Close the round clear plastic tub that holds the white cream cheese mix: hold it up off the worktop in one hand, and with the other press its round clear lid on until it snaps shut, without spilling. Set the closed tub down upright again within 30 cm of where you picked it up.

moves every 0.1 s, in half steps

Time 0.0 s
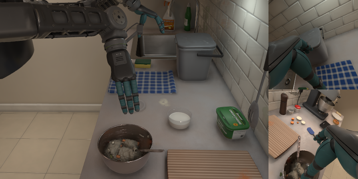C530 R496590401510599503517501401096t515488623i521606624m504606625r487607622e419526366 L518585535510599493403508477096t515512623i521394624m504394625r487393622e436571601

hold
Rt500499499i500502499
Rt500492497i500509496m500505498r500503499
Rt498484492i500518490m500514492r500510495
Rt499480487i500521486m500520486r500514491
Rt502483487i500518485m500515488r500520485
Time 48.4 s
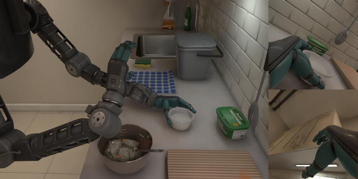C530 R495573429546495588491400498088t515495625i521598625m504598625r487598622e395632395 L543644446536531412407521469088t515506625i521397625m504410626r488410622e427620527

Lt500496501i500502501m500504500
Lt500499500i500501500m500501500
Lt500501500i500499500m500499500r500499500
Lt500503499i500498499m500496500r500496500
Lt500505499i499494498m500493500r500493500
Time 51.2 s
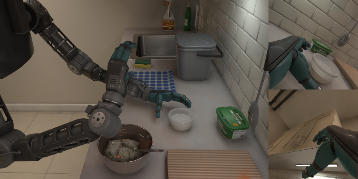C530 R495573429546495588491400499088t515495625i521598625m504598625r487598622e396632395 L537642457536532412407520469096t515525616i521382617m504381618r488381614e425625545

L456472544
L451466541
L452462537
R501500499 L461470529
L474478522
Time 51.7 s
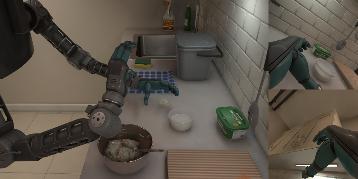C530 R495573429546495588491400499088t515495625i521598625m504598625r487598622e396632395 L526634467536532412407520469096t515525616i521382617m504381618r488381614e419627564

L487490510
hold
hold
hold
hold
L500500500499500501500
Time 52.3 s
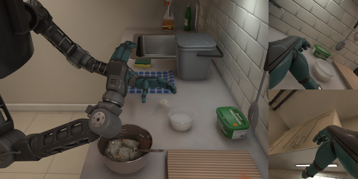C530 R495573429546495588491400499088t515495625i521598625m504598625r487598622e396632395 L524632469536531412407520469096t515525616i521382617m504381618r488381614e418627566

hold
hold
hold
hold
hold
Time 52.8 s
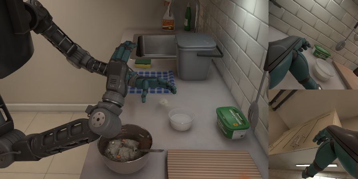C530 R495573429546495588491400498088t515495625i521598625m504598625r487598622e396632395 L524632469536531412407519469096t515525616i521382617m504381618r488381614e418627566

hold
hold
hold
